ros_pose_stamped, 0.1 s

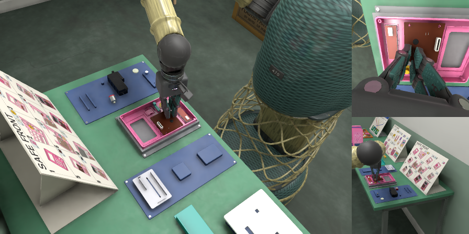R 595 -91 41, -1 1 -100, 96 -29 -1, 10. Camera 1017 394 799, -43 -46 -78, -79 60 8
pose: {position: {x: 0.5954, y: -0.0908, z: 0.0414}, orientation: {x: -0.803, y: -0.596, z: 0.002, w: 0.005}}
gripper: {position: 0.0097}

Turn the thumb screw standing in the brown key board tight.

pose: {position: {x: 0.5997, y: -0.0942, z: 0.0391}, orientation: {x: -0.921, y: -0.390, z: 0.005, w: 0.003}}
gripper: {position: 0.0074}
